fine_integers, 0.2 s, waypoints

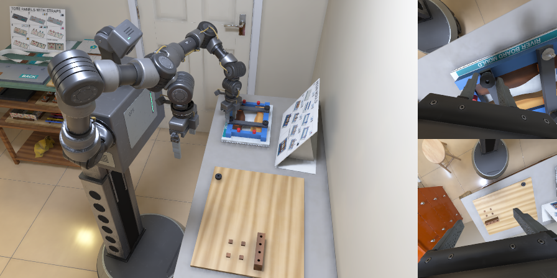R 364 -130 494, 0 0 -100, 0 100 0, 110. L 323 522 82, 0 0 -100, 45 89 0, 40. Base. Camera 735 -898 1282, -26 69 -67, 94 34 -1
36416,-13008,49447,7,-31413,-7,11000,32327,52192,8228,7213,30545,56,4003,0,0,0

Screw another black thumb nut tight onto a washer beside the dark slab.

36440,-13064,49433,7,-31411,-11,11000,32212,52133,8235,-740,31394,69,1803,0,0,4
